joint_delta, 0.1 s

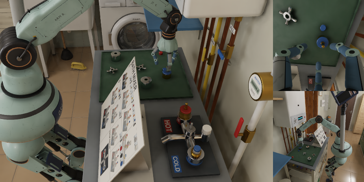R joints -20 45 76 -4 53 46, 549 201 96, -2 -1 -100, 91 -41 -1, 71, tips 0 -43 146, 38 22 146, -37 22 146. Torso joints 269. Base. Camera 349 -807 827, 4 75 -66, 100 -6 0

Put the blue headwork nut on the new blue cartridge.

R494523457501516469499t500500501i500499500m500500500 B500500500
